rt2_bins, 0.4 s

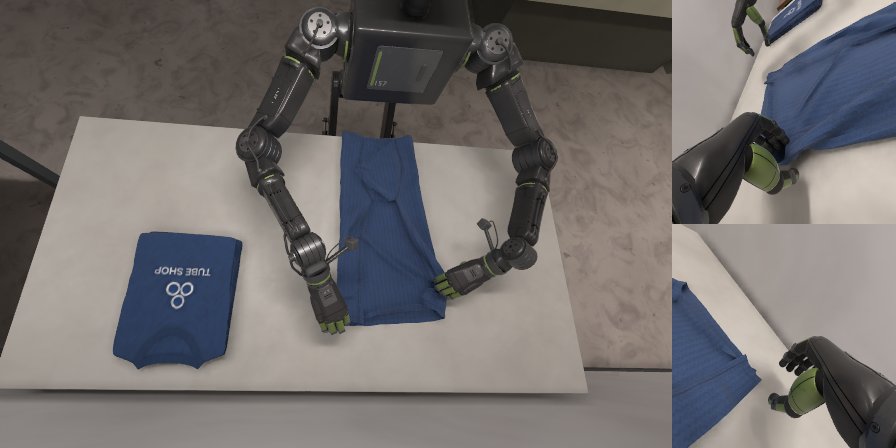R 694 -155 899, 19 9 -98, 88 43 21, 44, tips 15 18 124, 21 76 125, 4 76 125, -13 77 122, -27 79 109. L 596 181 837, 2 -3 -100, -43 90 -4, 39, tips 15 -19 124, 21 -74 125, 4 -73 125, -13 -73 122, -28 -76 109. Base. Camera 728 -237 1740, -31 9 -95, 0 100 10

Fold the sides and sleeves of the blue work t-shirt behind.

0 128 131 128 128 128 131 138 128 128 128 128 128 128 128 128 128 128 128 128 128 128 128 133 125 143 127 128 133 148 128 128 128 128 128 128 128 128 128 128 128 128 128 128 128 128 128 128
